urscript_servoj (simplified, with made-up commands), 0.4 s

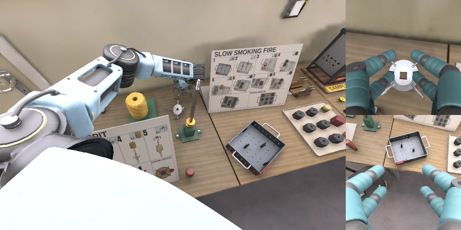R joints 52 127 -53 127 146 -58 28, 353 -353 377, 37 52 -77, 81 -58 0, 53, tips 19 -35 131, 19 34 131, -19 35 131, -19 -35 131. L joints 76 27 -107 62 -130 69 15, 632 296 92, 35 46 -81, 79 -62 -1, 20, tips 19 18 131, 19 -18 131, -19 -20 132, -19 21 131. Torso joints 809. Base. Head 32 57. Camera 113 35 675, 46 28 -84, 52 -85 0
right: servoj([0.9133, 2.2206, -0.9174, 2.2111, 2.5430, -1.0142, 0.4895])
right: rq_move(134)
right: set_thumb([0.019, -0.035, 0.131])
right: set_index([0.019, 0.034, 0.131])
right: set_middle([-0.019, 0.035, 0.131])
right: set_ring([-0.019, -0.035, 0.131])
left: servoj([1.3231, 0.4731, -1.8600, 1.0825, -2.2616, 1.1978, 0.2576])
left: rq_move(210)
left: set_thumb([0.019, 0.018, 0.131])
left: set_index([0.019, -0.018, 0.131])
left: set_middle([-0.019, -0.020, 0.132])
left: set_ring([-0.019, 0.021, 0.131])
set_torso([0.809])
set_base([0.000, 0.000, 0.0000])
set_head([0.5515, 0.9995])

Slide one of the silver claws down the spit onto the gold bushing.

right: servoj([0.9149, 2.2214, -0.9197, 2.2109, 2.5444, -1.0150, 0.4872])
right: set_index([0.019, 0.035, 0.131])
right: set_middle([-0.019, 0.035, 0.132])
right: set_ring([-0.019, -0.035, 0.132])
left: servoj([1.3185, 0.4318, -1.8522, 1.0191, -2.2527, 1.1871, 0.2337])
left: rq_move(209)
left: set_thumb([0.019, 0.019, 0.131])
left: set_middle([-0.019, -0.007, 0.128])
left: set_ring([-0.019, 0.008, 0.127])
set_base([0.000, 0.000, 0.0003])
set_head([0.5497, 0.9972])
